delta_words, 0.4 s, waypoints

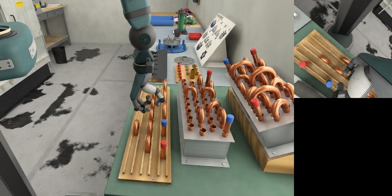R 24 367 515, 61 78 -9, -77 62 13, 14, tips 17 27 106, 17 67 108, 7 44 74. Base. Camera 468, 0 53 85, 100 1 0

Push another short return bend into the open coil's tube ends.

R left 74 down 61 away 17 ccw 4 tipleft 2 open 1t500500500i500500500m500500500 B500500500
